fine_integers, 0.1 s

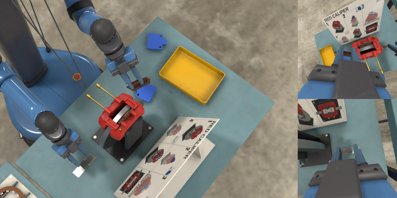R 563 -245 125, 57 1 -82, 0 -100 0, 40. L 592 35 396, 63 -3 -78, -44 -84 -32, 26. Base. Camera 950 -411 1716, -20 30 -93, 77 64 4
56268,-24509,12465,-29907,-52,-9449,4040,59163,3478,39580,-26975,8099,-9660,2565,0,0,0

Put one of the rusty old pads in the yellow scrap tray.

56251,-24489,12479,-29911,-52,-9452,4040,59658,5749,38650,-26026,10109,-8860,0,-16,-8,-1
